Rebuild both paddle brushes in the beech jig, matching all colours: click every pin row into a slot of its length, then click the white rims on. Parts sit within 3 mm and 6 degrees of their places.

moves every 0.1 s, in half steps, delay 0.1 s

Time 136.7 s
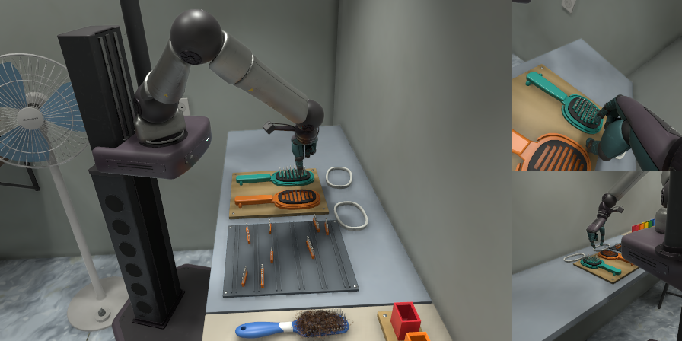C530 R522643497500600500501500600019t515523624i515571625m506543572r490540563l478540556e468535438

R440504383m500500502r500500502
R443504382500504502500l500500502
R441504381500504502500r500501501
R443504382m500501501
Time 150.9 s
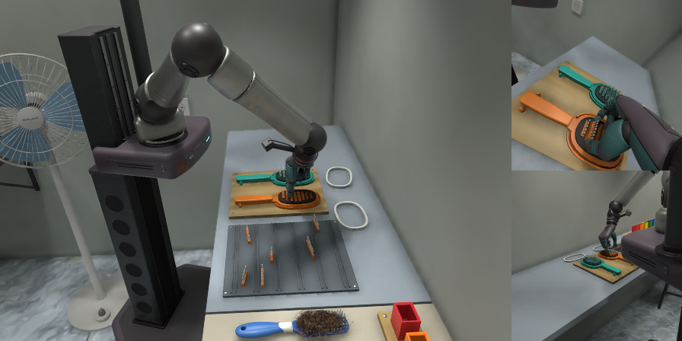C530 R514654484487599495500505600020t515522625i515572626m507543573r490540564l479539558e467541433

hold
hold
hold
hold
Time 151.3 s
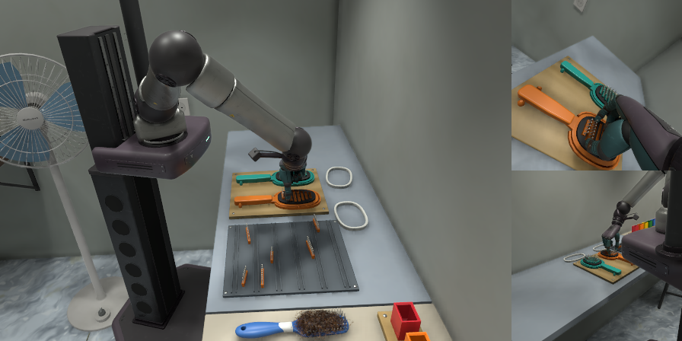C530 R513654483500600500501500600020t515522625i515572626m507543572r490540564l479539558e459542428

Rt500504499i501496499
Rt500506499i501494499m500500498r500501498l500501498
R498502502t500507499i501493499m500500497r500500497
R498510502l501500498
R498518500m500500497r500500497l500501498
R498518500t500508499i501493499m500500497l500501498
Rl500501498
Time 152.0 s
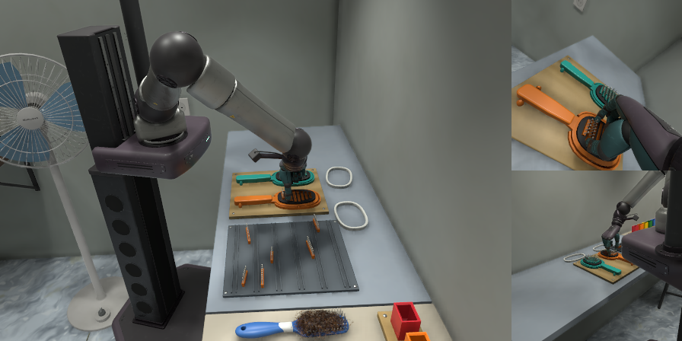C530 R514655483500600500501500600019t515523625i515570625m507543569r490540561l479540556e460543428

Rm500501498r499501499
Rm500501500
hold
Rm500500501r500501501l500499501
R498510500t500504499i500496499
R498504500t501500500i500499500m500500499r500499500l500501500
R498498500t500498500i500502500m500500499r500499499l500501499
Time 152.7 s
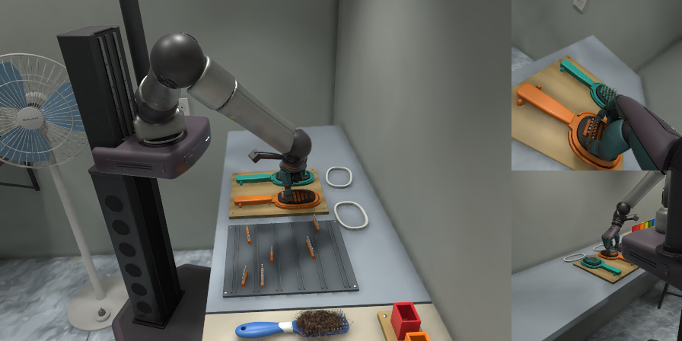C530 R514655483500600500501500600019t515522624i515570625m507544567r490542560l478540554e460543428

R498494500t500496500i500505500
R498484500t500498500i501503500
R498468500t500496500i500504500
R506454485500498500500t500493500i500506500m500499504r500500502l500500502
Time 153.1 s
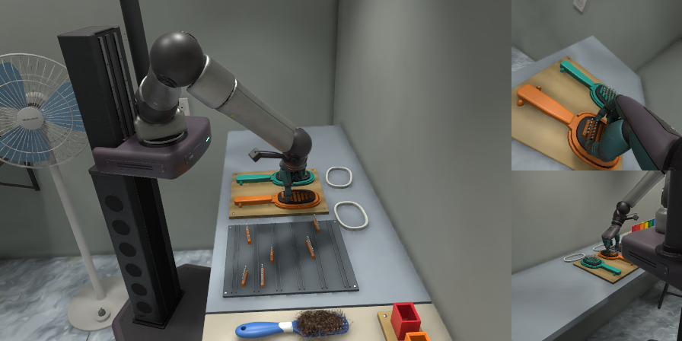C530 R514654483500600500501500600024t515519624i515574625m507544566r490540559l478541553e459543428

R519448460500494500500t500494500i500506500m500500506r500499503l500500503
R537456432500492500500m499500506r500500506l501498505
R548472411500490500500m499500505l501498503
R555490400500490500500l500500502
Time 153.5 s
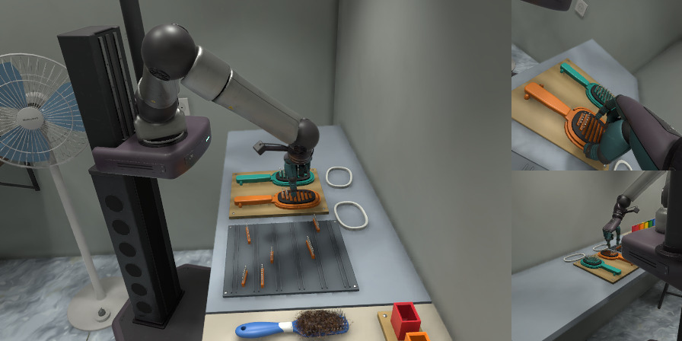C530 R517646476500600500497500600033t515513624i515580625m506544572r490540563l478540557e456539429

R556502396500490500500r500500502l500500501
R553510404500492500500l500500501
R545516415500494500500
R534522436498496500500
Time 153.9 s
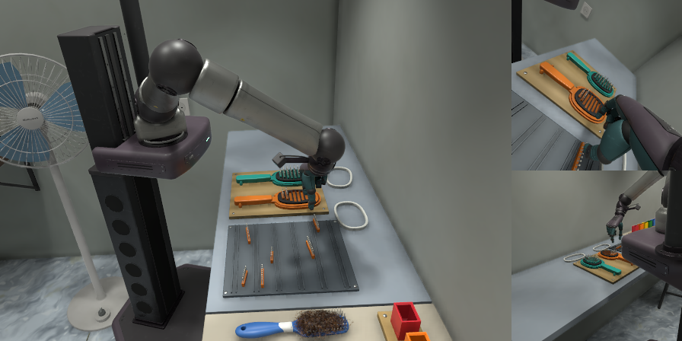C530 R526646461500600500492500600033t515513624i515580625m506543574r490540566l478540559e459546426

R521528458498496500500l501500501
R510524481
R503516492
hold
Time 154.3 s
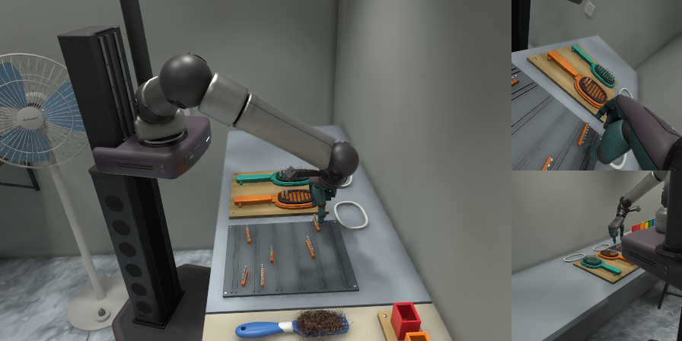C530 R531651452500600500490500600033t515513624i515580625m506543574r490540566l479539560e463552425

hold
hold
R496514501
R492528501t500501500
R492536501t500502500i500499500r500500499l500500499
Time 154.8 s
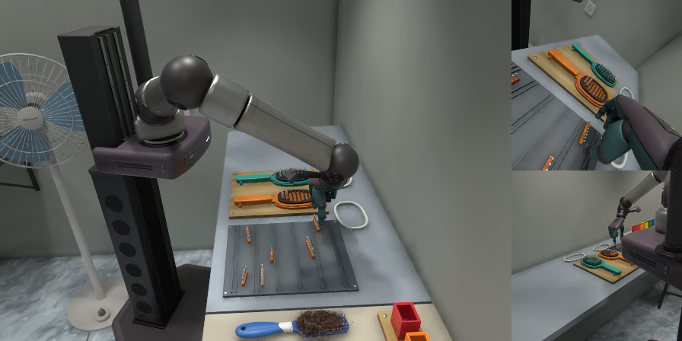C530 R531652452500600500490500599033t515513624i515580625m506543574r490540566l479539560e463553424

R496532501t500501500i500500501r500501500l500499500
R498520502t500502500i500498500r500500499l500500499
Rt500501500i500499500r500500501l500500501
hold
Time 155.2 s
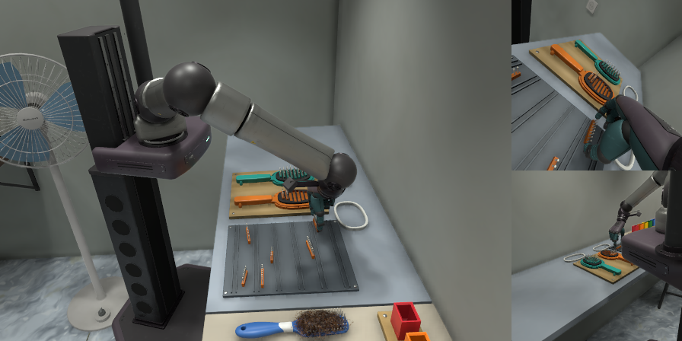C530 R530657452500600500490500599032t515514624i515580626m506543574r490540566l479539559e464556423

Rt500505500i500495500
hold
Rr500500499
Rt500501500i500499500l500500499
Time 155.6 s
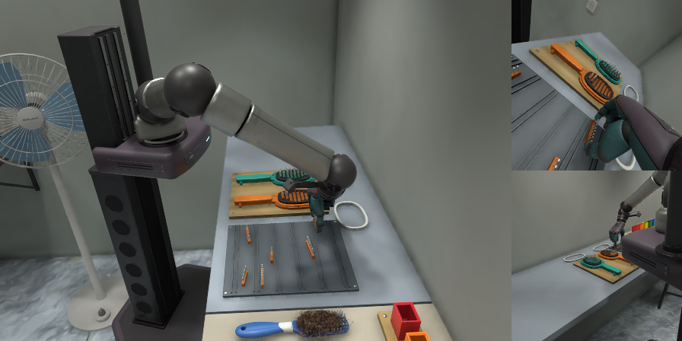C530 R530658452500600500490500599028t515517625i515576625m506543574r490540567l479539560e464556423

Rm500500499r500500498
Rl500500498
hold
Rm500500499r500500499
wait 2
R498482502
R497462506
R490444527497504508500t500502500i500497500
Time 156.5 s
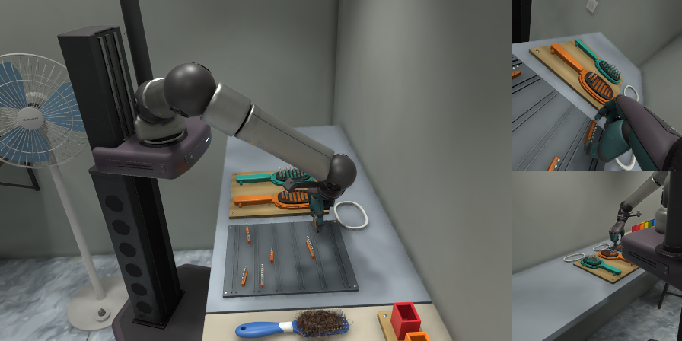C530 R530657452500600500490500599028t515517625i515576626m506543572r490540564l478539558e464556424

R481440554492508515500
R473450583489510523500
R467464603488512527500
R462482610488512527500
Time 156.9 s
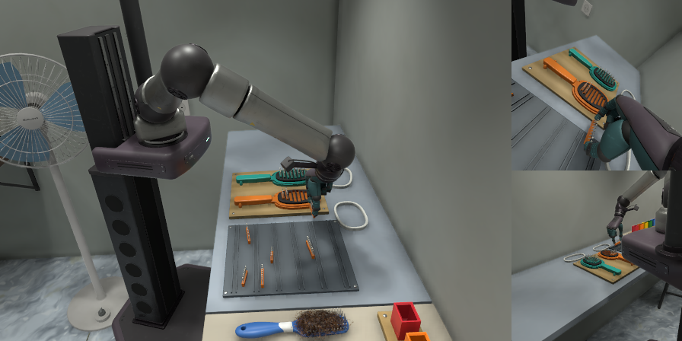C530 R528648459493600497493503600027t515517625i515575626m506543572r490540564l478539558e464547428

R460494610488512527500
R459508596491508521500
R464520578494506515500
R472528549
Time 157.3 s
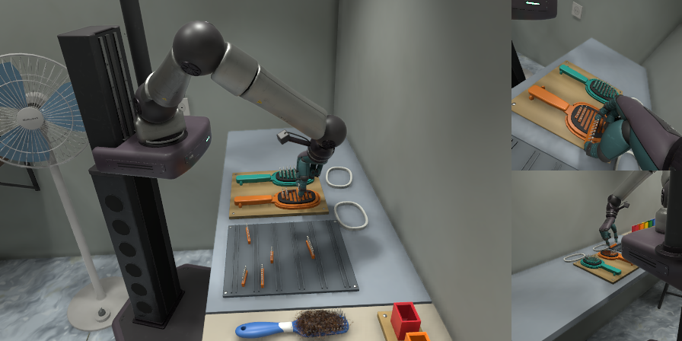C530 R521646477478597491499509600027t515517625i515575626m506543572r490540564l478539558e470539436

R481530526
R487522508
hold
hold
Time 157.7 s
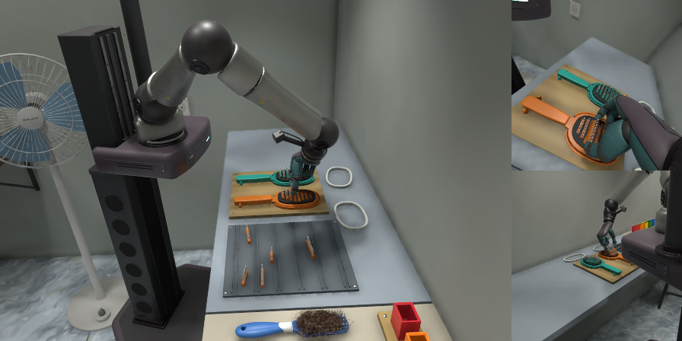C530 R517651483474596490500511599027t515517625i515575626m506543572r490540564l478539558e473540438

hold
R502502502
R505506507
R507508509
